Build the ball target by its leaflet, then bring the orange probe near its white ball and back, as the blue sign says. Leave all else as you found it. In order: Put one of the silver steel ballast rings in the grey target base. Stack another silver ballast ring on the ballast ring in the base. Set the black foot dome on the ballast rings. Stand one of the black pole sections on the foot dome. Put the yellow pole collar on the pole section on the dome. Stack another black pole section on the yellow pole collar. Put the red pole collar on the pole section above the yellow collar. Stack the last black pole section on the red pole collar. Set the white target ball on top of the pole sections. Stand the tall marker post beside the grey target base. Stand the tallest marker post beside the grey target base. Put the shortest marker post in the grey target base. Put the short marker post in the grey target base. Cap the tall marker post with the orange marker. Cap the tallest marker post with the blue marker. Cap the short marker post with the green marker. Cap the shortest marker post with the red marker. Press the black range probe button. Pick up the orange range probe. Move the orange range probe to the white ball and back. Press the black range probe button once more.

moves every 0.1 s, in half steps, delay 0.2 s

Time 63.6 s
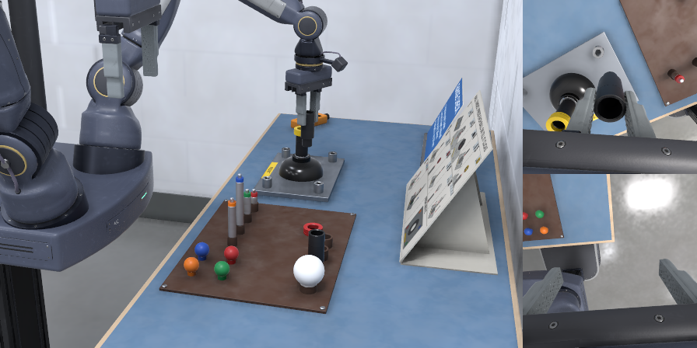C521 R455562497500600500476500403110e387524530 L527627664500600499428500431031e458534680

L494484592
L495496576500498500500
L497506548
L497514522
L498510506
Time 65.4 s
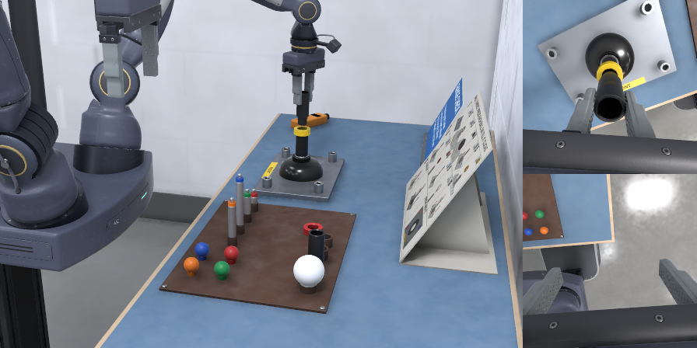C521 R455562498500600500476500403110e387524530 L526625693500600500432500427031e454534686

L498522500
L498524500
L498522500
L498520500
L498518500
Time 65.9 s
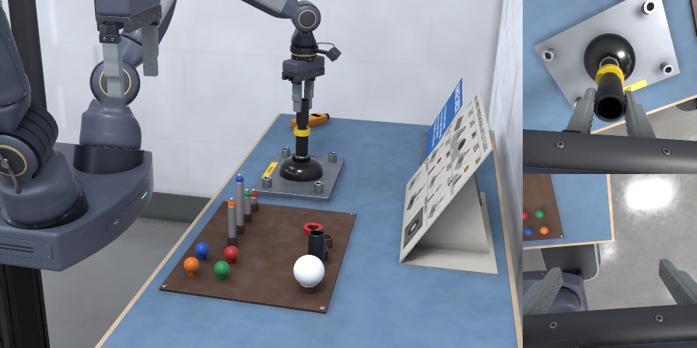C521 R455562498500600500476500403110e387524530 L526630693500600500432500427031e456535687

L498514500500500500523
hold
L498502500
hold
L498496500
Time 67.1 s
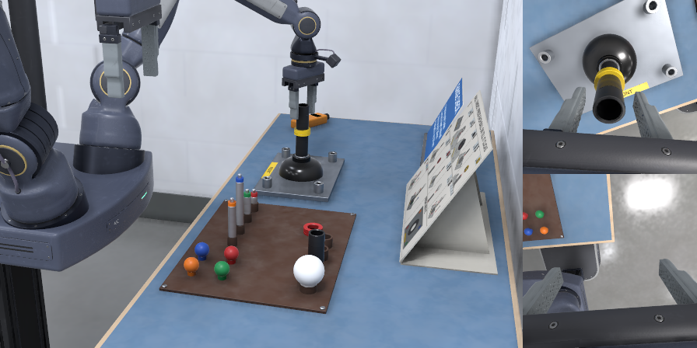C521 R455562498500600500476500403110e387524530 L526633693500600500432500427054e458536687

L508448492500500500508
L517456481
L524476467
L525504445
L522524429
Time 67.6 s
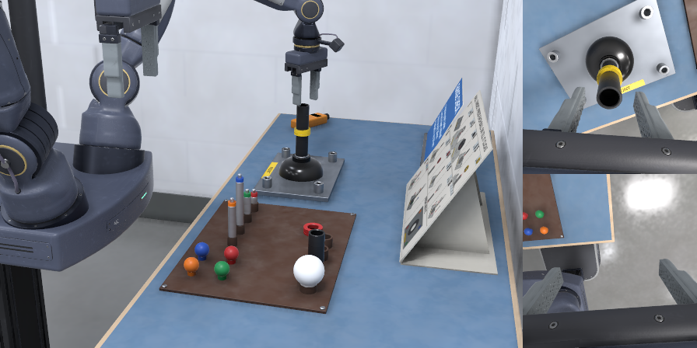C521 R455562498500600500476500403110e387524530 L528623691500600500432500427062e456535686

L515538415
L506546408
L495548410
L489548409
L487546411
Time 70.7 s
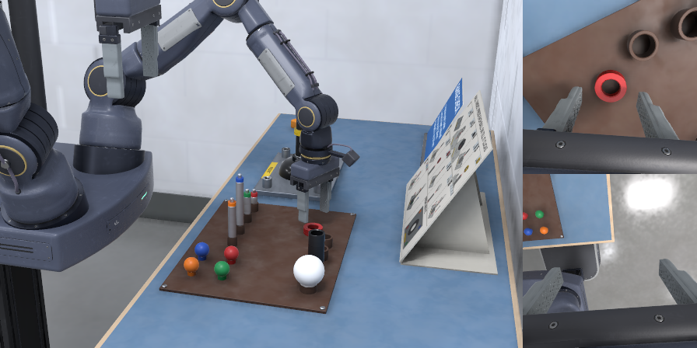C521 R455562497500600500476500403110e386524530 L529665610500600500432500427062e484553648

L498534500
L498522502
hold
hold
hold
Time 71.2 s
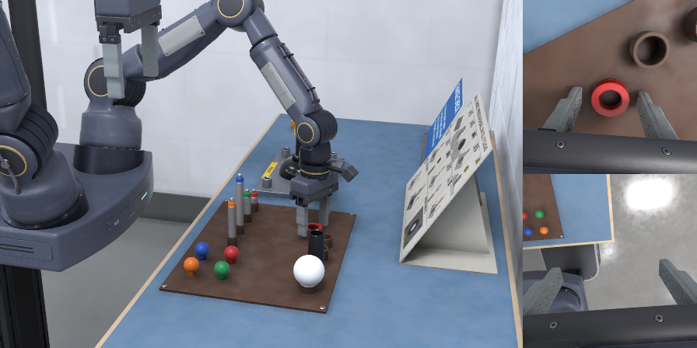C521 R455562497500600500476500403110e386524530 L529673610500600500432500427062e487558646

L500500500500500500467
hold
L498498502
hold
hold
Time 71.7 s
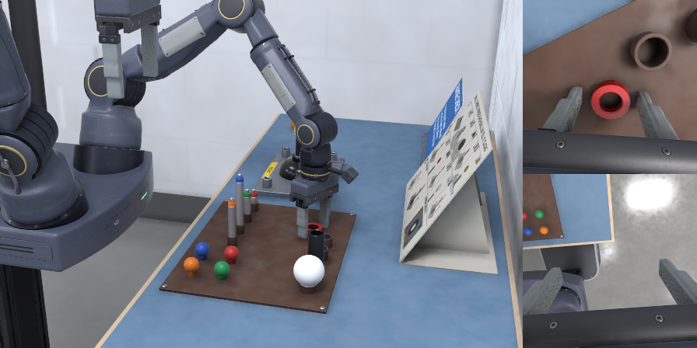C521 R455562497500600500476500403110e386524530 L529674610500600500432500427061e487559645

hold
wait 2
L498494500
L498484500
L498468506
L499452514
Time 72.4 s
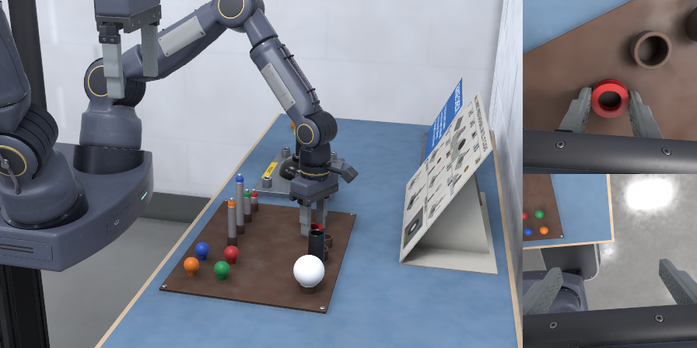C521 R455562497500600500476500403110e386524530 L528674610500600500432500427041e487558646

L497452518
L497466518
L497480514
hold
hold
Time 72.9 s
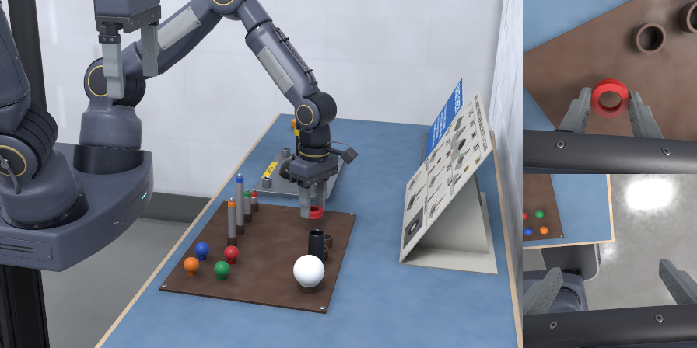C521 R455562497500600500476500403110e386524530 L528664613501600500432500427041e483552650

hold
hold
L499492512
L498484526
L497470550
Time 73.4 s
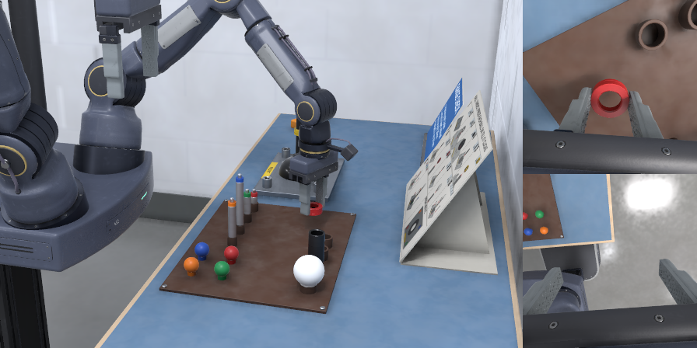C521 R455562497500600500476500403110e386524530 L528663614500600500432500427041e483551650

L498458568
L499448580
L499442588
L497438588
L495436586
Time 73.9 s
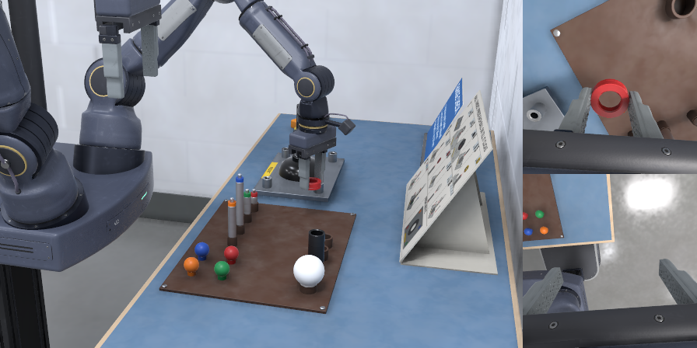C521 R455562497500600500476500403110e386524530 L528652631501600500432500427041e477545661

L495434586
L495434586
L493436588
L493440588
L492444592
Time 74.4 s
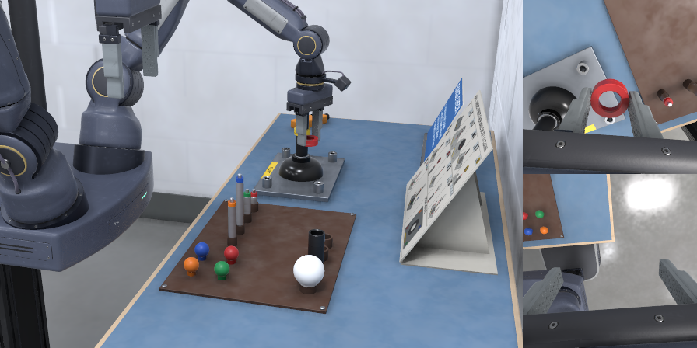C521 R455562497500600500476500403110e387524530 L528635654500600499432500427041e465536674

L492450596
L494458600
L496466600
L497482588
L498494572
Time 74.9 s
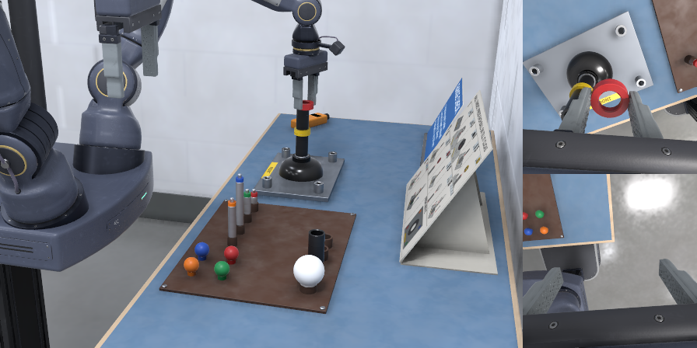C521 R455562497500600500476500403110e387524530 L526622680500600499432500427041e454533683

L497508544
L499514522502500500500
hold
L498502502
hold
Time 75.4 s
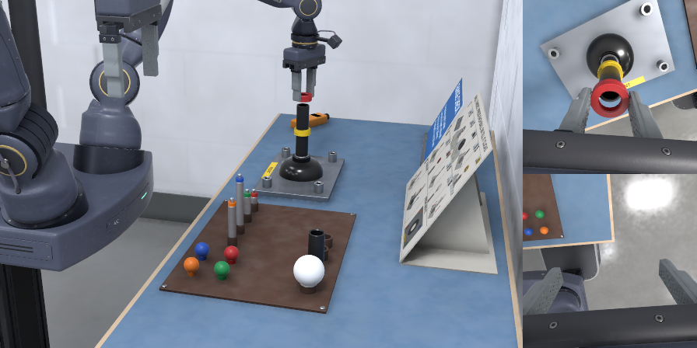C521 R455562498500600500476500403110e387524530 L526622693500600500432500427041e454534686

hold
hold
hold
L498498498
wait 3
L498504500
L498510500
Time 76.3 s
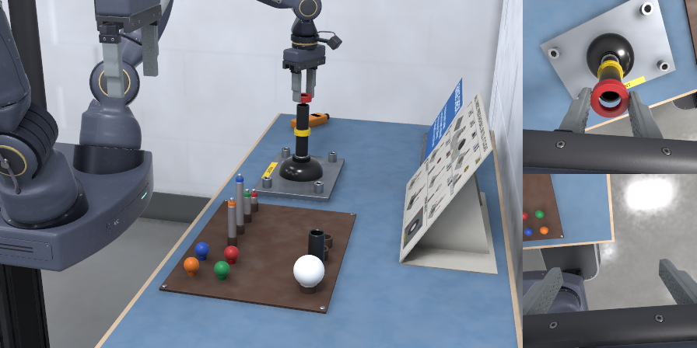C521 R455562498500600500476500403110e387524530 L526622693500600500432500427041e454534686

L498514500
L498516500
L498516500
L498512500500500500522
hold
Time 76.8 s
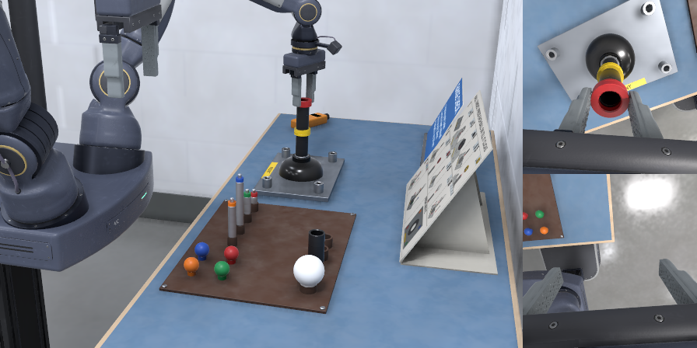C521 R455562498500600500476500403110e387524530 L526626693500600500432500427041e455534686

L496500500
hold
L498500500
hold
hold
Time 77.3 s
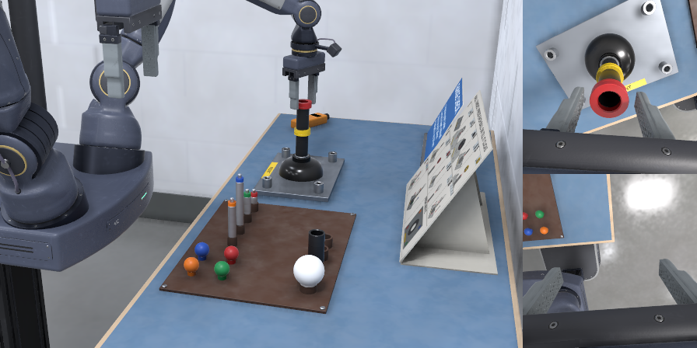C521 R455562498500600500476500403110e387524530 L526627693500600500432500427058e455535686

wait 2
L498486500
L498474498
L499464488
L500464474500500500489
L501474446
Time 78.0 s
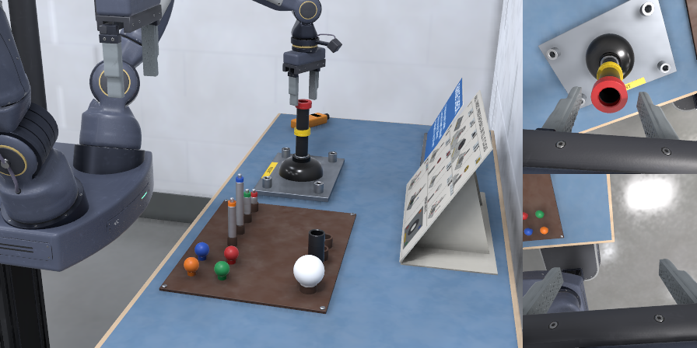C521 R455562498500600500476500403110e387524530 L526623692500600500432500427063e454534686

L503486420
L502500404500502500500
L502510398500504500500
L500516396500506500500
L500522398
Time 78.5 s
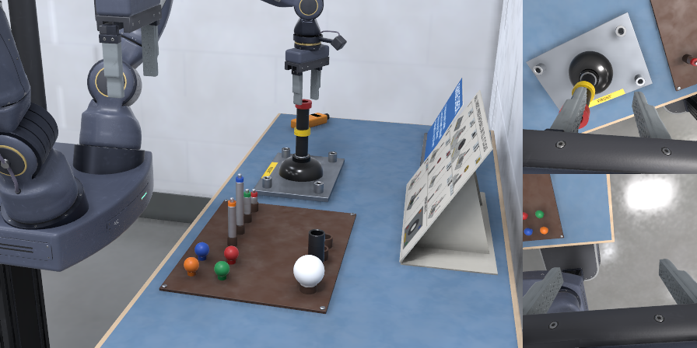C521 R455562497500600500476500403110e387524530 L527619676500600500431500427052e454532682

L500524396498504500500
L498526400498506500500
L498526402500506500500
L498528402500506498500
L498528400498508498500
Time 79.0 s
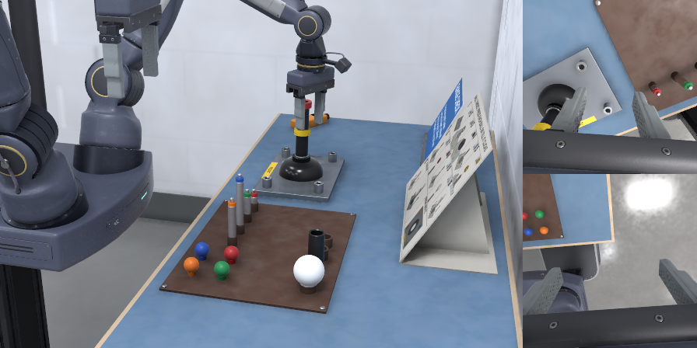C521 R455562497500600500476500403110e387524530 L527625648500600500428500430052e461534674

L498526400498508500500
L498526400500506500500
L498528400500506500500
L498526400498506500500
L498526400498506500500
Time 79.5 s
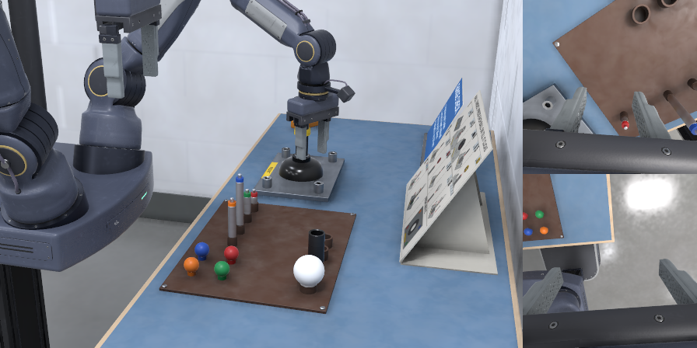C521 R455562497500600500476500403110e386524530 L527633620500600500424500435052e470538661

L498524400
L498524398500504498500
L498524400500504498500
L498524400498504500500
L499522410
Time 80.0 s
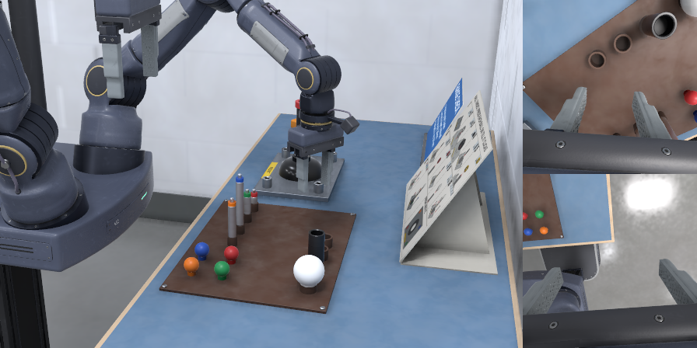C521 R455562497500600500476500403110e386524530 L527641590500600501421500439052e477546643

L499520420
L500514442
L500508466
L499504486
L498500498
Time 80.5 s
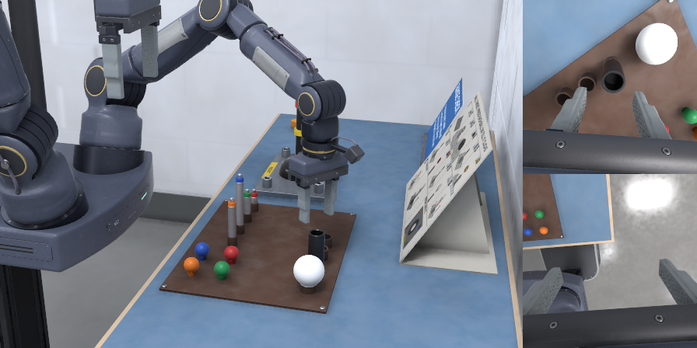C521 R455562497500600500476500403110e386524530 L527647569500600500420500440052e480557626

hold
hold
L500498502500502500500
L500500502
L498510504
L498524504
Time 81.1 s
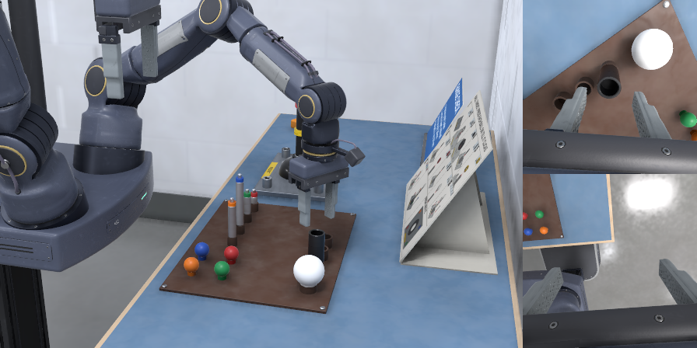C521 R455562497500600500476500403110e386524530 L527647567500600500419500441052e480559624

L500544502
L500554502e516530495
L500546502
L500532504
L498514502
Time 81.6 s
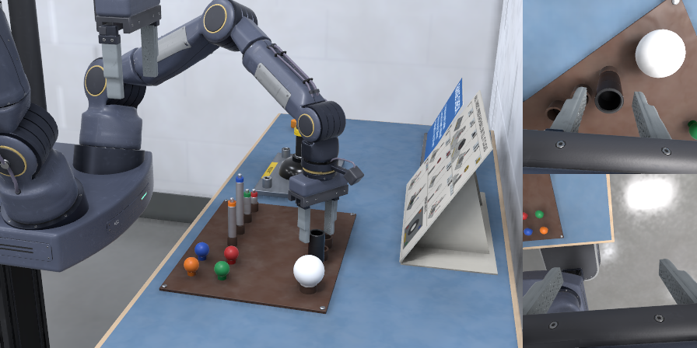C521 R455562497500600500476500403110e386524530 L527657568500600500419500441052e483563623

hold
hold
L498498502500500500468
hold
hold
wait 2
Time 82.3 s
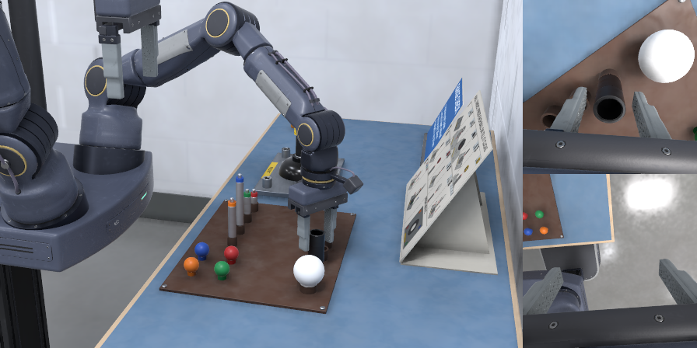C521 R455562497500600500476500403110e386524530 L527660568500600500419500441052e484565622

hold
L500498502
L500488502
L500476502
L498460502
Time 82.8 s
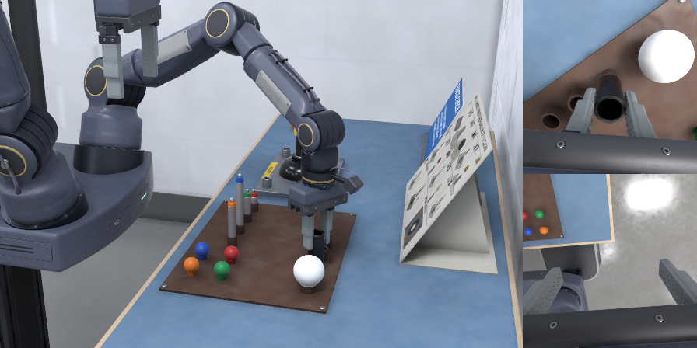C521 R455562497500600500476500403110e386524530 L527660568500600500419500441032e484565622

L498448504
L497444516
L498450528
L498464530
L499478524
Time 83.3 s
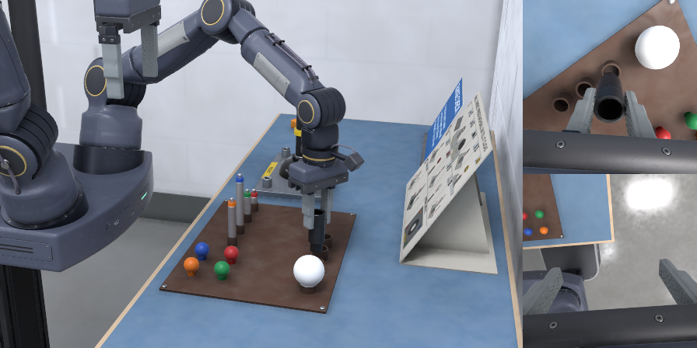C521 R455562497500600500476500403110e386524530 L527648570500600500419500441032e481559625

L497490512
hold
hold
L499494514
L498488530
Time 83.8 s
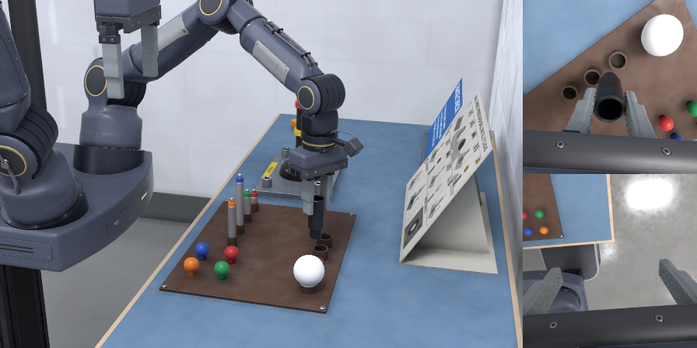C521 R455562497500600500476500403110e386524530 L527644573500600500419500441032e480555629

L499480554500498500500
L499472576
L498464592500498500500
L498460600500498500500
L498460600500496500500
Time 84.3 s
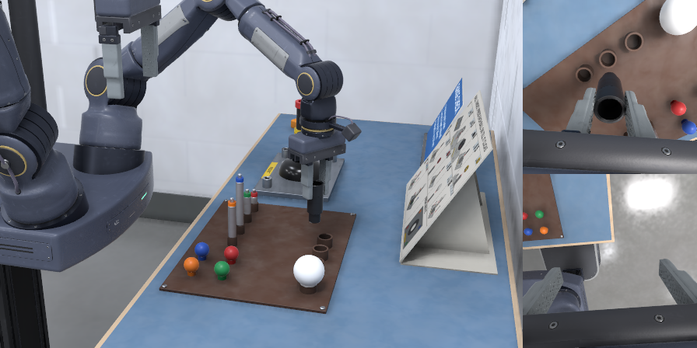C521 R455562497500600500476500403110e386524530 L527640586500600500420500440032e479550637

L498462600500494500500
L498460604
L498458602502496500500
L498458600502494500500
L498458600500494500500
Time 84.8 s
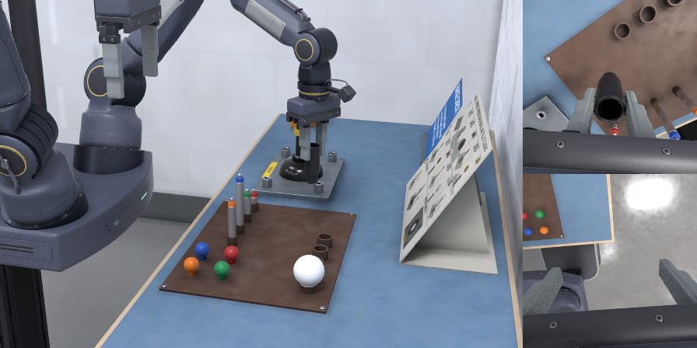C521 R455562497500600500476500403110e387524530 L527629613500600500422500437032e471539656

L496458602500494502500
L496458602500494502500
L496460600500494500500
L496462600502494500500
L498464602502494500500
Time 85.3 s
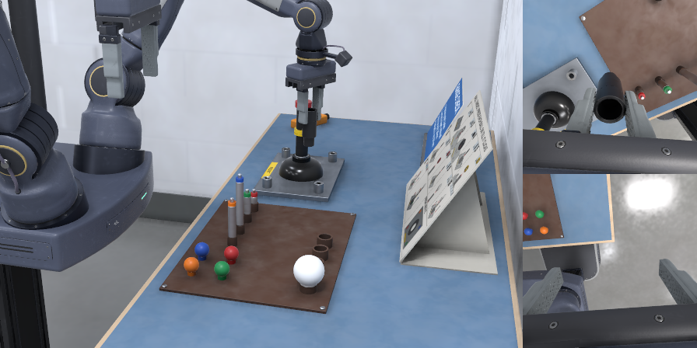C521 R455562497500600500476500403110e387524530 L527618640500600499426499433032e461533671

L498464600500494500500
L498464602500494500500
L498468600
L498472602502496500500
L496474602
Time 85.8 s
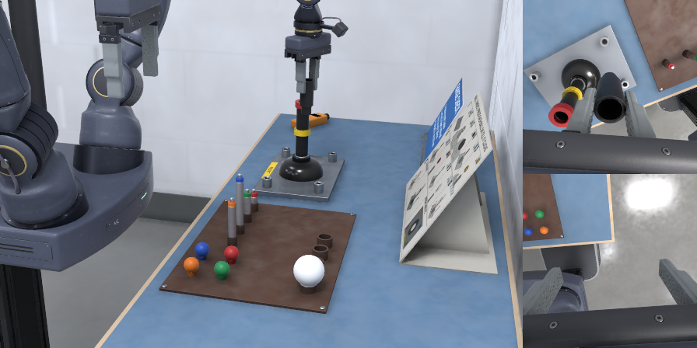C521 R455562497500600500476500403110e387524530 L526609668500600500430500429032e452530679

L497484590
L498494574
L497506546
L499512522
L498508506
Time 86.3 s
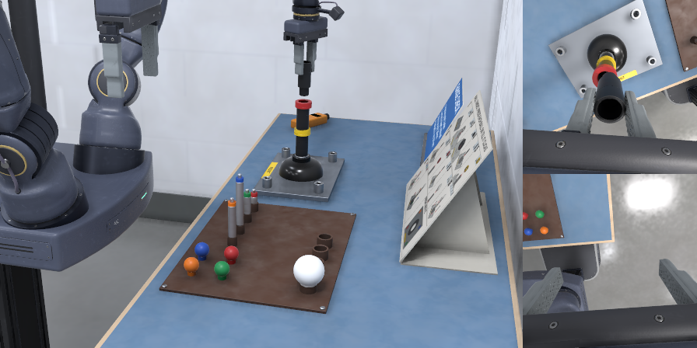C521 R455562498500600500476500403110e387524530 L526605690500600500431500428032e450531684

hold
L498498500
hold
L498500500
L498506498
L498516498
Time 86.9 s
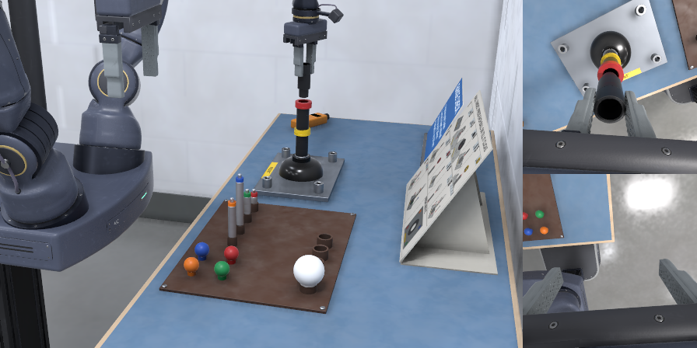C521 R455562498500600500476500403110e387524530 L526607693500600500431500428032e450531685

L498522500
L498524500
L498522500
L498520500
L498516500
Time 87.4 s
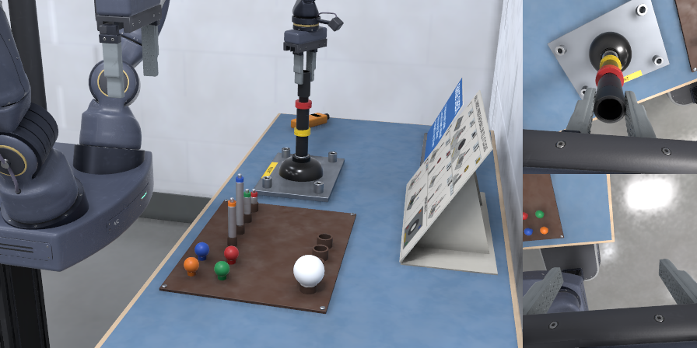C521 R455562498500600500476500403110e387524530 L526612693500600500431500428032e451532685

L498512500498500498523
hold
L498502500500500500500
hold
hold
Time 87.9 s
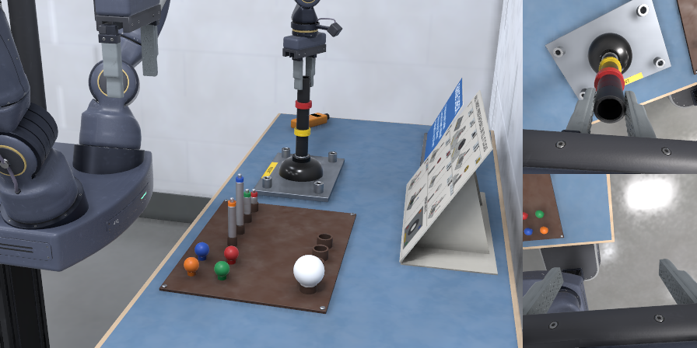C521 R455562497500600500476500403110e387524530 L526615693500600500431500428032e452532685

hold
hold
hold
hold
L498484500
L498468500
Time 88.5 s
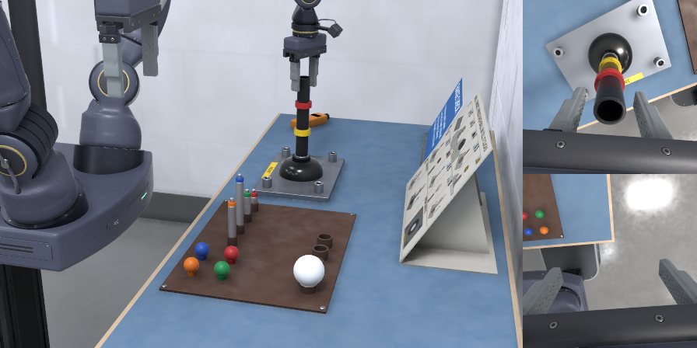C521 R455562498500600500476500403110e387524530 L526615693500600500431500428055e452532685

L498448494
L499436484500500500526
L500448466
L501468446
L503492424
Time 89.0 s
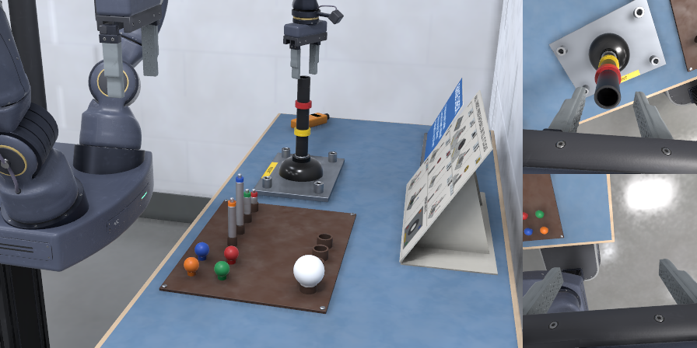C521 R455562498500600500476500403110e387524530 L527605691500600500431500428055e450531684

L502510406
L500526398
L498534396500502500500
L496540400
L496542400
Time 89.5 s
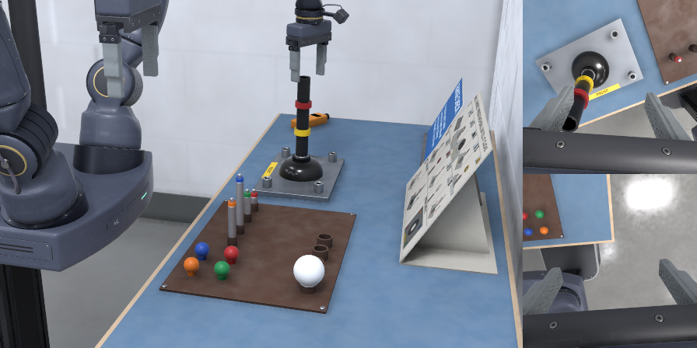C521 R455562497500600500476500403110e387524530 L527605670500600500431500428081e451530680

L496542400498502500500
L494542401
L494542399498502498500
L494542399500504498500
L492540399
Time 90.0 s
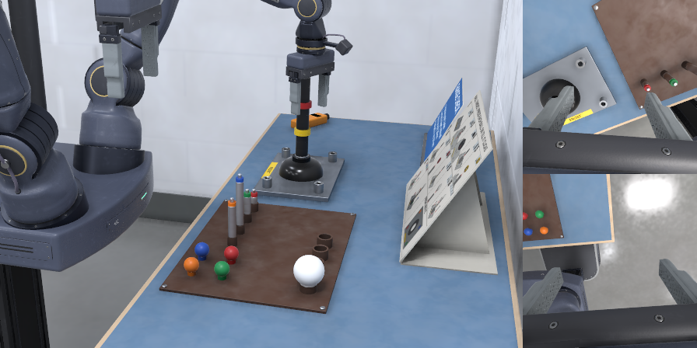C521 R455562497500600500476500403110e387524530 L526616642500600500430500429081e459532672

L492538397e541522454
L494536397498502500500e539526450
L494536399
L494534399498502500500
L494534399
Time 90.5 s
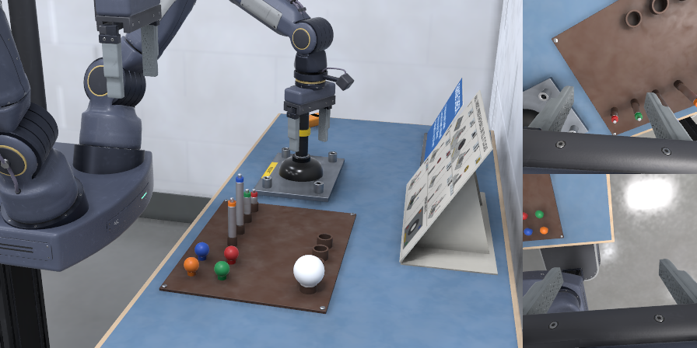C521 R455562497500600500476500403110e386524530 L525627614500600500428500431081e469537659

L494534399500502500500
L494534397
L496534396498502498500
L498534400498502498500
L498534400
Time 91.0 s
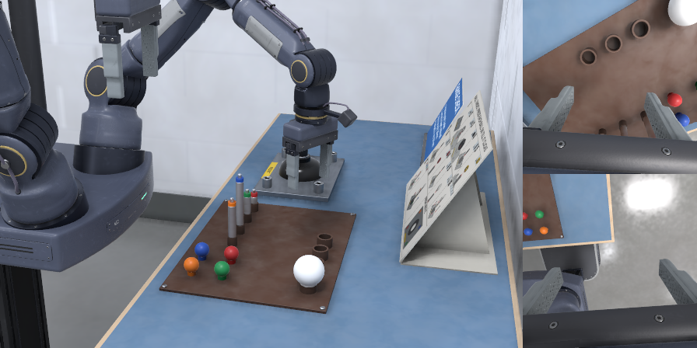C521 R455562497500600500476500403110e386524530 L524637586499600501427500432081e476546639

L496536404
L496536408
L495530420
L496520442
L496512464
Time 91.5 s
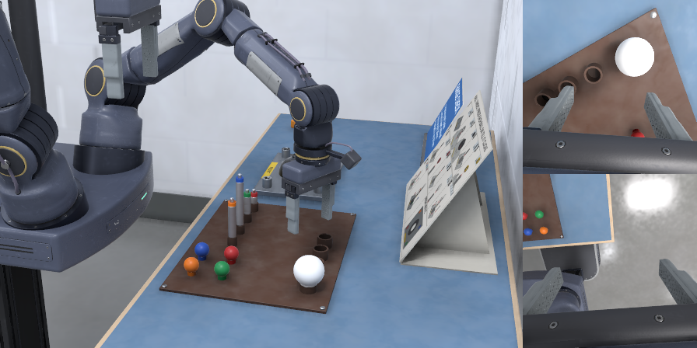C521 R455562497500600500476500403110e386524530 L523647559500600500426500432081e479561618

L499504486
hold
hold
hold
hold
hold
